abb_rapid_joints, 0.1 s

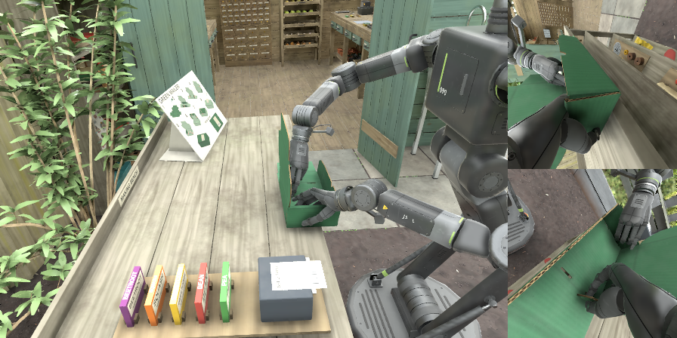R joints 62 36 -83 90 71 -51 -48, 489 -103 884, 34 -18 -92, -4 98 -21, 37, tips 12 36 125, 21 46 116, 0 131 118, -13 115 119, -28 95 107. L joints 21 40 -46 107 31 -35 -51, 478 131 887, 75 11 -66, -11 99 4, 4, tips 18 -40 121, 22 -59 122, 4 -59 120, -14 -60 117, -29 -98 106. Torso joints 394. Base. Camera 589 888 1519, 3 -86 -51, -100 0 -5
T_ROB_R: MoveAbsJ [61.8,35.5,-82.6,89.6,71.3,-50.7,-48.3], vmax, fine, tool0;
T_ROB_R: g_MoveTo 37.1;
T_ROB_R: Set_thumb [11.6,36.2,125.0];
T_ROB_R: Set_index [20.6,46.0,116.2];
T_ROB_R: Set_middle [-0.4,130.8,117.7];
T_ROB_R: Set_ring [-13.3,115.0,118.6];
T_ROB_R: Set_little [-28.2,95.0,107.0];
T_ROB_L: MoveAbsJ [20.6,40.3,-46.3,106.9,31.0,-35.5,-50.5], vmax, fine, tool0;
T_ROB_L: g_MoveTo 4.3;
T_ROB_L: Set_thumb [18.0,-40.1,121.4];
T_ROB_L: Set_index [21.7,-59.4,122.2];
T_ROB_L: Set_middle [3.9,-59.3,119.7];
T_ROB_L: Set_ring [-14.2,-60.3,117.2];
T_ROB_L: Set_little [-29.3,-98.1,105.7];
Set_torso [393.8];
Set_base [0.0,0.0,0.0];

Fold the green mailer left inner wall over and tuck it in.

T_ROB_R: MoveAbsJ [61.7,34.3,-84.0,88.0,70.3,-52.2,-48.0], vmax, fine, tool0;
T_ROB_R: g_MoveTo 22.1;
T_ROB_R: Set_thumb [17.3,61.0,116.3];
T_ROB_R: Set_index [19.8,37.0,111.1];
T_ROB_R: Set_middle [4.8,123.5,121.7];
T_ROB_R: Set_ring [-13.2,115.2,118.5];
T_ROB_R: Set_little [-27.4,95.4,107.6];
T_ROB_L: MoveAbsJ [22.2,41.3,-48.1,105.1,34.5,-34.0,-51.6], vmax, fine, tool0;
T_ROB_L: g_MoveTo 0.0;
T_ROB_L: Set_thumb [17.0,-40.1,121.4];
T_ROB_L: Set_index [21.7,-59.4,123.2];
T_ROB_L: Set_middle [3.9,-58.3,119.7];
T_ROB_L: Set_ring [-14.2,-60.3,118.2];
T_ROB_L: Set_little [-29.3,-99.1,105.7];
Set_torso [392.8];
Set_base [-0.1,0.1,0.0];
